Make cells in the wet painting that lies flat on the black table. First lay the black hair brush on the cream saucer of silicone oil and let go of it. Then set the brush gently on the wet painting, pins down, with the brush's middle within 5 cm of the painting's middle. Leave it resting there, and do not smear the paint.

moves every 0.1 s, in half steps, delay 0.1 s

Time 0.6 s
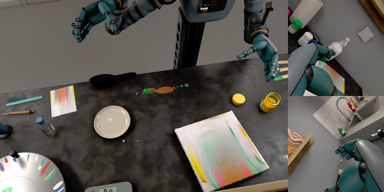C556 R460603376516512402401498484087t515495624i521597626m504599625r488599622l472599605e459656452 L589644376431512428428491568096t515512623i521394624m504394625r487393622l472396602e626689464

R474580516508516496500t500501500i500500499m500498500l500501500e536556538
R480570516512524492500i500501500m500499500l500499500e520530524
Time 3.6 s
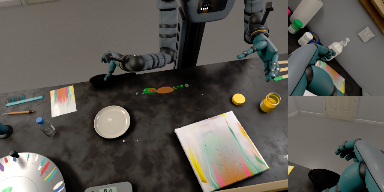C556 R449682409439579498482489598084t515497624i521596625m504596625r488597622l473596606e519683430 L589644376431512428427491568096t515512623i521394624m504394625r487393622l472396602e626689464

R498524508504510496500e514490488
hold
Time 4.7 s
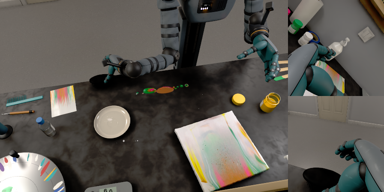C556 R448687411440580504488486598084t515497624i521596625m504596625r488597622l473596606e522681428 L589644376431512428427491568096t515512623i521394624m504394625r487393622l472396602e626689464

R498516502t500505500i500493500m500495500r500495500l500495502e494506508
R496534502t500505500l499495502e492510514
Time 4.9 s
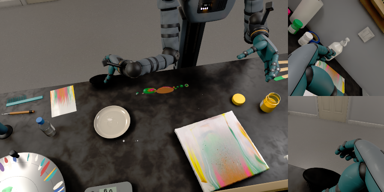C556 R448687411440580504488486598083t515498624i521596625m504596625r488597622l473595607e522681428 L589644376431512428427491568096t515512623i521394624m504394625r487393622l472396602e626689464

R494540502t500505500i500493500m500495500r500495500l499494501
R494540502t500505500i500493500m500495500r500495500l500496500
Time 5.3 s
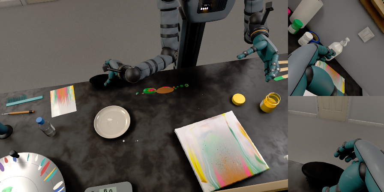C556 R447695411440580504488486598069t515504624i521586625m504590625r488591622l473584610e521683431 L589644376431512428427491568096t515512623i521394624m504394625r487393622l472396602e626689464

R498512502t500505500i500494500m500495500r500495500l499503498
Rt500505500i500495500m500495500r500495500
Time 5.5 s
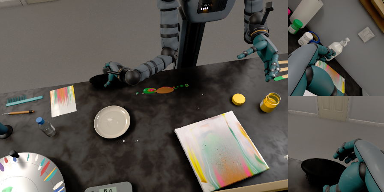C556 R446698411440580504488486598062t515507624i521582625m504587625r488587622l474582611e521683431 L589644376431512428427491568096t515512623i521394624m504394625r487393622l472396602e626689464

Rt500505500i500495500m500495500r500495500l499506498
Rt500504500i500496500m500495500r500495500l499508498
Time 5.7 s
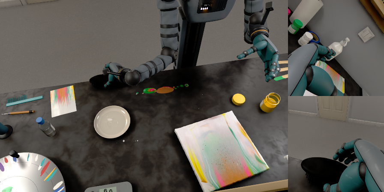C556 R446699411440580504488486598056t515510624i521579625m504584625r488584622l473582611e521683431 L589644376431512428427491568096t515512623i521394624m504394625r487393622l472396602e626689464

Rt500504500i500496500m500495500r500495500
Rt500504500i500496500m500495500r500495500
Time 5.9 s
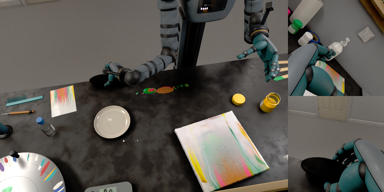C556 R446699411440580504488486598050t515513624i521576625m504581625r488581622l473585610e521683431 L589644376431512428427491568096t515512623i521394624m504394625r487393622l472396602e626689464

Rt500504500i500496500m500495500r500495500
Rt500499500i500501500m500495500r500495500
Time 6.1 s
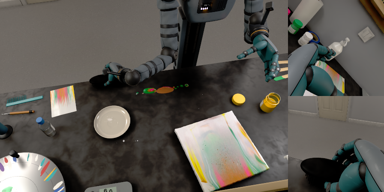C556 R446699411440580504488486598046t515515624i521574625m504577625r488578622l472590609e521683431 L589644376431512428427491568096t515512623i521394624m504394625r487393622l472396602e626689464

Rm500495500r500495500
Rm500495500r500495500
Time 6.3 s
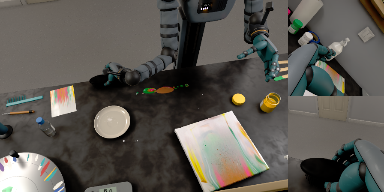C556 R446699411440580504488486598044t515515624i521574625m504574625r488575622l472590609e521683431 L589644376431512428427491568096t515512623i521394624m504394625r487393622l472396602e626689464

Rm500495500r500495500
Rm500495500r500495500
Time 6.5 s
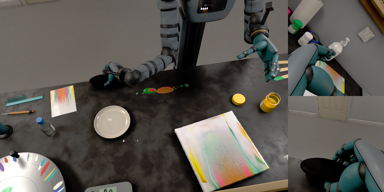C556 R446699411440580504488486598044t515514624i521575625m504571625r488571622l472590609e521683431 L589644376431512428427491568096t515512623i521394624m504394625r487393622l472396602e626689464

Rm500495500r500495500
Rm500495500r500495500
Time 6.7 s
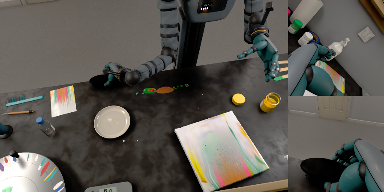C556 R446699411440580504488486598042t515514624i521575625m504568625r488568622l472590609e521683431 L589644376431512428427491568096t515512623i521394624m504394625r487393622l472396602e626689464

Rm500495500r500495500
Rm500494500r500495500
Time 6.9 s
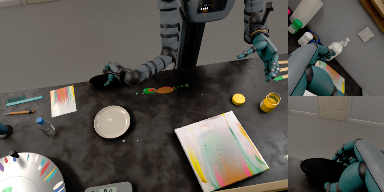C556 R446699411440580504488486598041t515513624i521575625m504565626r488565622l472590609e521683431 L589644376431512428427491568096t515512623i521394624m504394625r487393622l472396602e626689464

Rt500502500m500499499r500501500
Rt500510499i500497500m500499499
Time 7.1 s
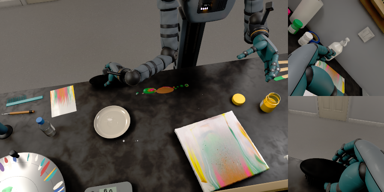C556 R446699411440580504488486598041t515513624i521575625m504563626r488562622l472590609e521683431 L589644376431512428427491568096t515512623i521394624m504394625r487393622l472396602e626689464

Rt501514499i500495500
Rt500511499m500497499
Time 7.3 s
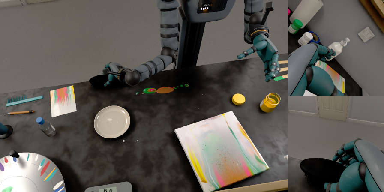C556 R446699411440580504488486598039t515514624i521575625m504563626r488564622l472590609e521683431 L589644376431512428427491568096t515512623i521394624m504394625r487393622l472396602e626689464

Rt500511499i500494499m500494498
hold
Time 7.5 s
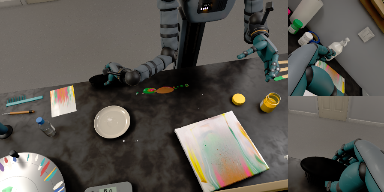C556 R446699411440580504488486598037t515517624i521575626m504564626r488564622l472590609e521683431 L589644376431512428427491568096t515512623i521394624m504394625r487393622l472396602e626689464

Rt500513498i500491498m500491497r500497500
Ri500492499
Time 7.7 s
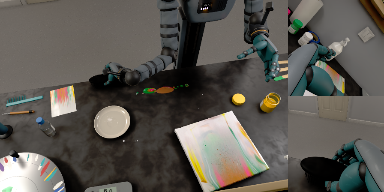C556 R446699411440580504488486598036t515517624i521574625m504564626r488564622l472590609e521683431 L589644376431512428427491568096t515512623i521394624m504394625r487393622l472396602e626689464

hold
hold
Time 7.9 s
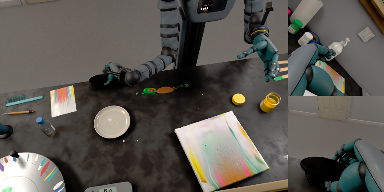C556 R446699411440580504488486598036t515517624i521573625m504563626r488562622l472590609e521683431 L589644376431512428427491568096t515512623i521394624m504394625r487393622l472396602e626689464

R502482502
R502462500500498500500
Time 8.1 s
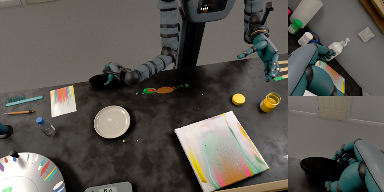C556 R446699411440580504488486598036t515517624i521573625m504563626r488562622l472590609e521683431 L589644376431512428427491568096t515512623i521394624m504394625r487393622l472396602e626689464

R502444496500492500500
R506438486500484500500
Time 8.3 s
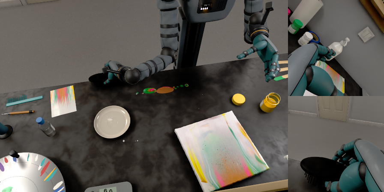C556 R446695410440580504487486598036t515517624i521573625m504563626r488562622l472590609e521683430 L589644376431512428427491568096t515512623i521394624m504394625r487393622l472396602e626689464

R512446460500476500500t501516497i500492498
R518462434500470500500t501518497i500491498
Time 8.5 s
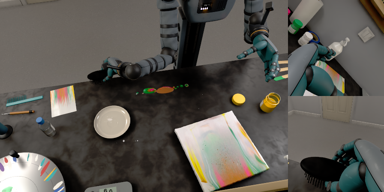C556 R447688409440580500481486597036t515517624i521573625m504563626r488562622l472590609e521682429 L589644376431512428427491568096t515512623i521394624m504394625r487393622l472396602e626689464

R520480424500466500500t501519496i499490498m501492497
R520494424500464500500e502496494
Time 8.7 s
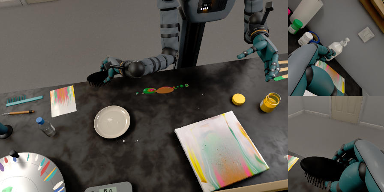C556 R449684401441580494470486594035t515517624i521573625m503563626r488562622l472590609e522680427 L589644376431512428427491568096t515512623i521394624m504394625r487393622l472396602e626689464

R520500426500464500500e496500498
R518500426500464500500i500490498m500491497e498498496
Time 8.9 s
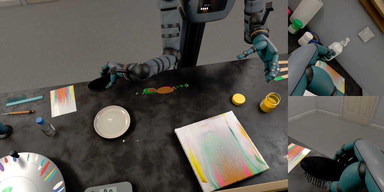C556 R451683392442580486458486589035t515518624i520573625m504563626r488562622l472590609e522680426 L589644376431512428427491568096t515512623i521394624m504394625r487393622l472396602e626689464

R518498424498464500500e496494492
R520498424498464500500e496492490
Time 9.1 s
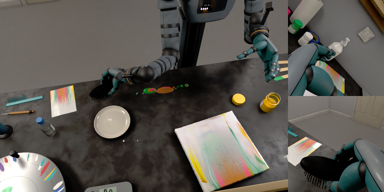C556 R453683383445581478446485583035t515518624i520573625m504563626r488562622l472590609e522680425 L589644376431512428427491568096t515512623i521394624m504394625r487393622l472396602e626689464

R520502426500466498500
R518506430500470498500
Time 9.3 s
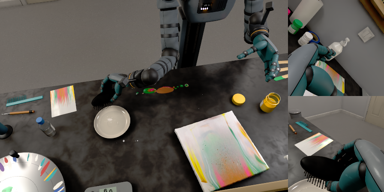C556 R455683374448580471435485575035t515518624i520573625m503563626r488562622l472590609e521679424 L589644376431512428428491568096t515512623i521394624m504394625r487393622l472396602e626689464

R514516444498478500500
R510528460498484500500
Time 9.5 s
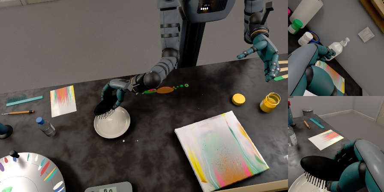C556 R457684366453581465427486566035t515518624i520573625m503563626r488562622l472590609e521677423 L589644376431512428427491568096t515512623i521394624m504394625r487393622l472396602e626689464

R506532476500490500500e488504504
R504528492e480508508
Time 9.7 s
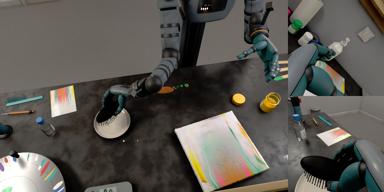C556 R458687360455581462423486562035t515518624i520573625m503563626r488562622l472590609e521677422 L589644376431512428427491568096t515512623i521394624m504394625r487393622l472396602e626689464

R502516502e486506506
Rt499515498i500491499
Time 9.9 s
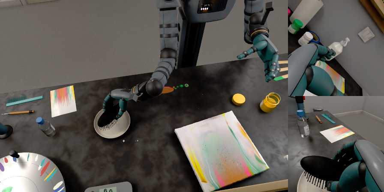C556 R459691359455581462422485561035t515518624i520573625m503563626r488562622l472590609e519678423 L589644376431512428427491568096t515512623i521394624m504394625r487393622l472396602e626689464

R500498502t499512498i500493499m501492497
hold
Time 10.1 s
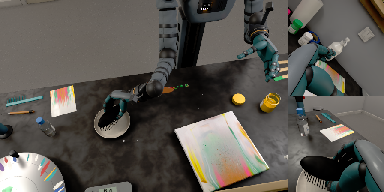C556 R459691359455581462422486561035t515518624i520573625m503563626r488562622l472590609e519679424 L589644376431512428427491568096t515512623i521394624m504394625r487393622l472396602e626689464

R500500502
R502510502500500498500
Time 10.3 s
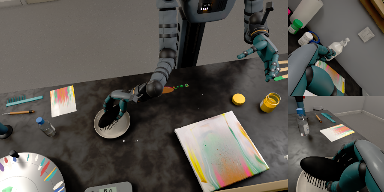C556 R459692359455581462422486561035t514517624i520573625m504563626r488562622l472590609e519679424 L589644376431512428427491568096t515512623i521394624m504394625r487393622l472396602e626689464

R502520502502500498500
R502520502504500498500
